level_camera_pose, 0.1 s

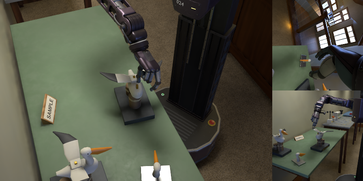R 34 791 697, -22 91 -34, 80 -3 -60, 45, tips 12 11 105, 20 68 105, 6 68 105, -8 34 55, -18 33 50. Base. Camera 1875, 0 76 64, 100 0 0
R508698424478591466580497440045t500500500i500500500m500500500r500500500l500500500 B500500500

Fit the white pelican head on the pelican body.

B529551500
